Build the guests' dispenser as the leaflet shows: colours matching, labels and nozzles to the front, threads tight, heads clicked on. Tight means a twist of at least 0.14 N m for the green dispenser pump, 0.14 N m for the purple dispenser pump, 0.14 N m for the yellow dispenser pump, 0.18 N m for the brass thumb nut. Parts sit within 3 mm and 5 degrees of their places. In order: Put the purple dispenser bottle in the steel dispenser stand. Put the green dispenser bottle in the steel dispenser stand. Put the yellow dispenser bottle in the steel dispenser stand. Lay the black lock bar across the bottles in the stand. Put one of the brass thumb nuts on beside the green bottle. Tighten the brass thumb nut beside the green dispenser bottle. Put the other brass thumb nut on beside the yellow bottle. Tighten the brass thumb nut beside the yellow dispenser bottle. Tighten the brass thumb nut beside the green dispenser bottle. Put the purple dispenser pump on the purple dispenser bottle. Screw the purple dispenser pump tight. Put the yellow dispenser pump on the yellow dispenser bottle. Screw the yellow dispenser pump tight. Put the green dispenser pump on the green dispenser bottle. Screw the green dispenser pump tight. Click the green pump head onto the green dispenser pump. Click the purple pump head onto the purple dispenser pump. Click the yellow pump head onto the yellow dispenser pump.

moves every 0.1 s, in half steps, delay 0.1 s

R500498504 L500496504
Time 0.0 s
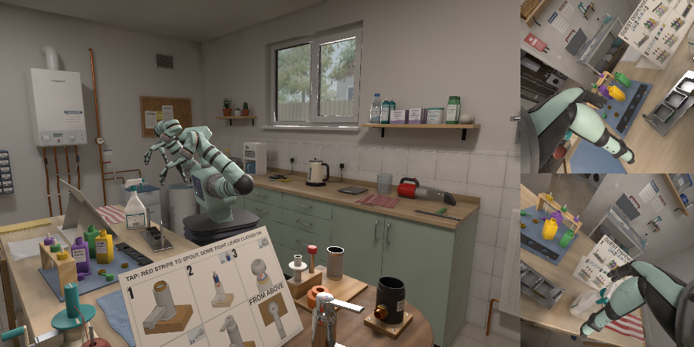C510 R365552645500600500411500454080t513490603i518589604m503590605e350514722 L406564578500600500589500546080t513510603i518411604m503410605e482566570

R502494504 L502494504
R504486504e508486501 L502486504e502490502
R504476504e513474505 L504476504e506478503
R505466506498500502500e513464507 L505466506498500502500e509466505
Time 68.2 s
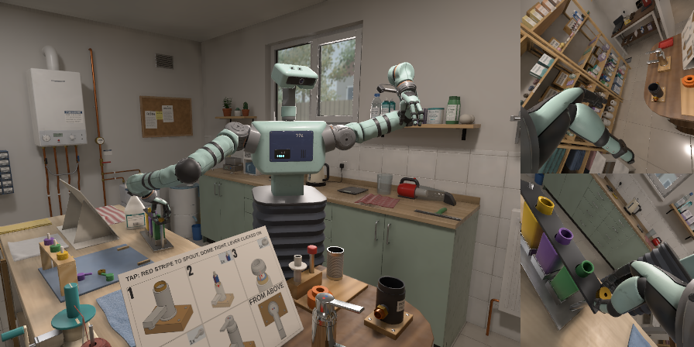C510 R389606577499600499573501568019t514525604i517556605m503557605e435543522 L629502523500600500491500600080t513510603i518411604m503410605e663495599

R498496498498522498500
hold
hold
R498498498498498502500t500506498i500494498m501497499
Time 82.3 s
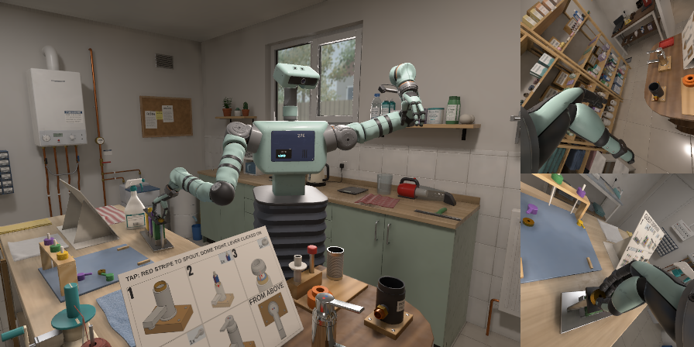C510 R389604577500600499405501531012t511528604i518552605m503553605e463563523 L631502523500600500491500600080t513510603i518411604m503410605e663495599

R494516499502614500500t503498502e449392455
R494516499502614500500e436410478
R492516499502614500500t504497502m501498500e430444501
R492516499502616500500t505497501i500498499m501498499
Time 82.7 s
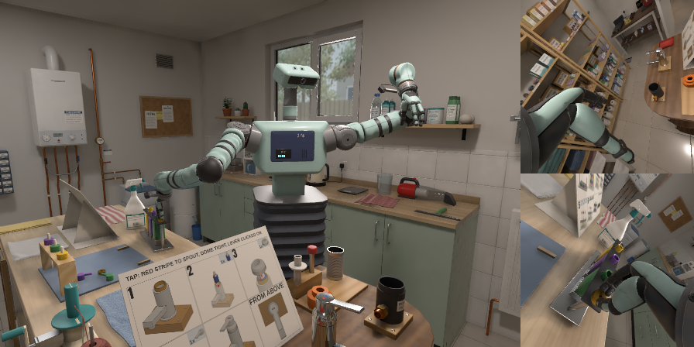C510 R389604577500600499463501593012t511528604i517553606m503553606e453539513 L630502523500600500491500600080t513510603i518411604m503410605e663495599

R494516501502616500500t505496501
R492516501502608500500t506496501m500497499e418488540
R492514499502568498500e451500529
Ri500498500e481508514
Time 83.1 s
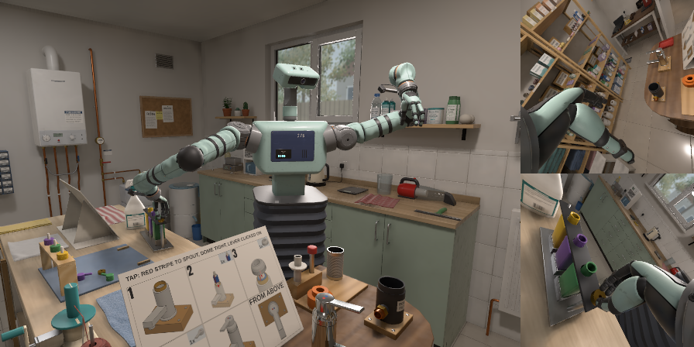C510 R389604577500600500546501589012t511528604i518552605m504553605e435532518 L630502523500600500491500600080t513510603i518411604m503410605e663495599

R492514501500504500500t506495502
hold
R492512499t507495502m501497500
R494500501
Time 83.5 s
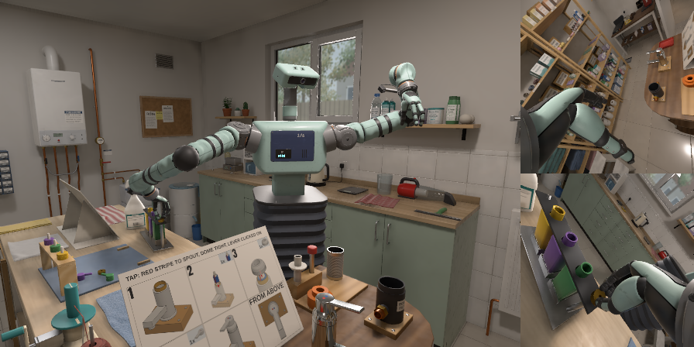C510 R389604577500600500554500584012t512528604i518552605m503552605e433532519 L630502523500600500491500600080t513510603i518411604m503410605e663495599

R496486500500494500500t506494501
R496486500500458500500m500497499
R498492500500418500500t497501499i500501500
R504494500500400502500t495503499m499501500
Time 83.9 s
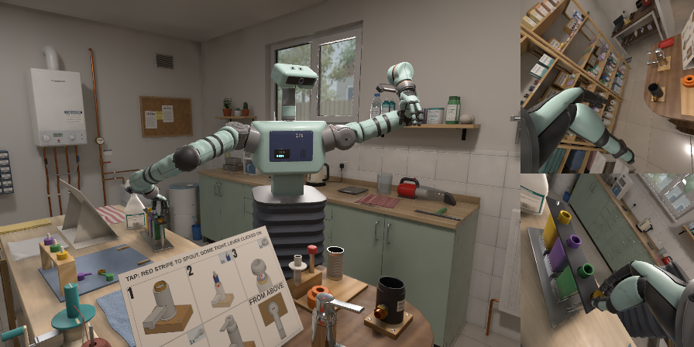C510 R388602577500600499542501591015t518523606i518550605m504550605e438533517 L629502523500600500491500600080t513510603i518411604m503410605e663495599

R506494499500396502500
R504496502502396502500t497502499
R502498504502396502500m500501500
R498498504500398500500e556572519
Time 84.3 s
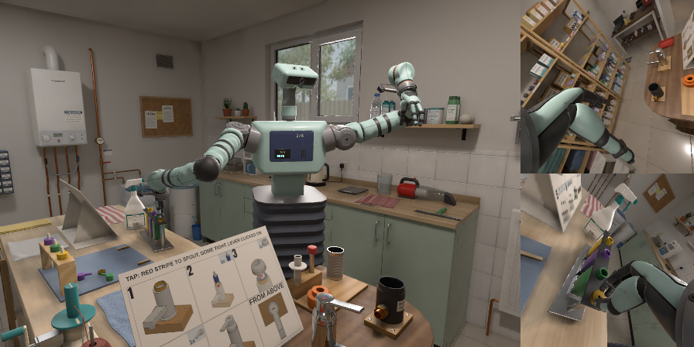C510 R389602576500600500465501594013t513526605i518552605m503551605e455541513 L630502523500600500491500600080t513510603i518411604m503410605e663495599

R496498504500396500500
R496500502498396500500
R498498500498396500500
R500498502498394500500
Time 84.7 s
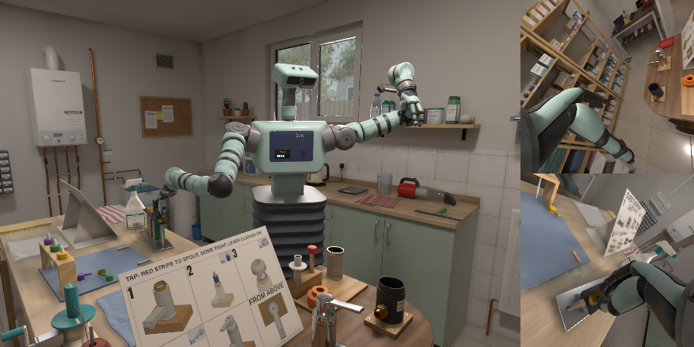C510 R389602576501600501409500541013t512526604i518552605m503552605e464558520 L629502523500600500491500600080t513510603i518411604m503410605e663495599

R500500502496402500500
R496514502496440500500
R492526503498488500500
R494520501498546498500
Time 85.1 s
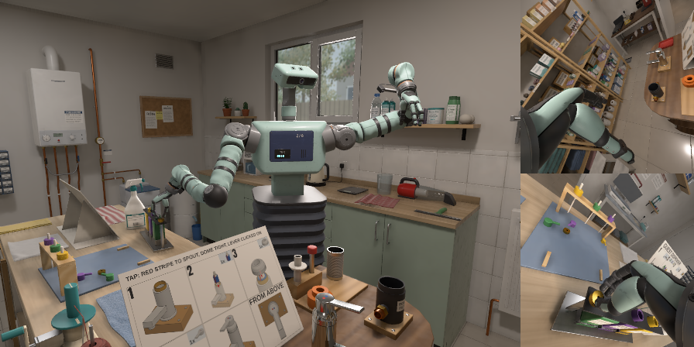C510 R389603576500600501403500477013t512526604i518552605m503552605e457569530 L629502523500600500491500600080t513510603i518411604m503410605e663495599

R496518498496592498500
R494516499498612500500
R492516497502616500500t502500502
R492516499502616498500
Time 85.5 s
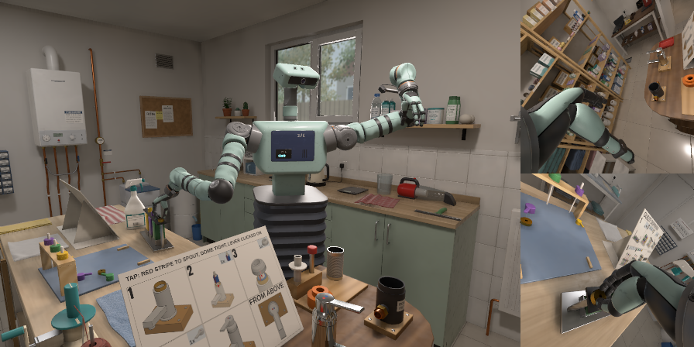C510 R389604577500600499406501533012t511528603i518553605m503553605e462561522 L631502523500600500491500600080t513510603i518411604m503410605e663495599

R492516499502614500500t503499502e444384457
R492518499502612500500t504499501e438416484
R492518499502610500500t505498501
R492518499502612500500m500498499
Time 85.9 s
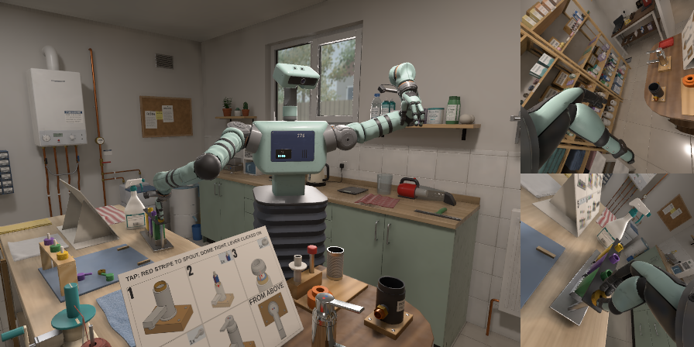C510 R389604577500600498465502593012t509529604i518553605m503553606e451537512 L630502523500600500491500600080t513510603i518411604m503410605e663495599

R492514501502610500500t507497502m500497499
R494500501504572500500t507496502i500498500
R498486500502522500500
R500486500500462500500t506496501i500498500
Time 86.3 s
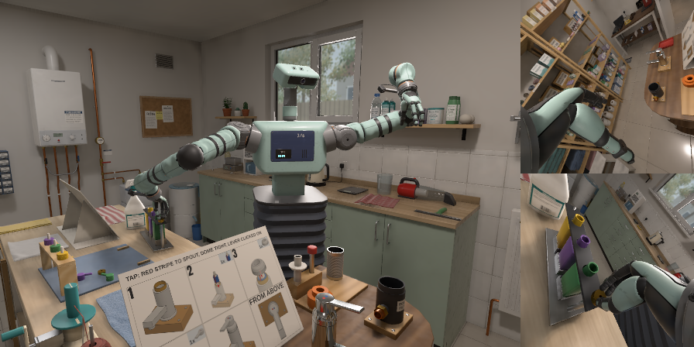C510 R389604577500600500535500594012t512528605i518552605m503553606e437530517 L630502523500600500491500600080t513510603i518411604m503410605e663495599

R502490500500412500500t500499500i500500499m501497499
R506494499500390500500t497501499i500501500m501500500
R508494501500386502500t496502499m500501500e585562490
R504494504500386502500e587600510
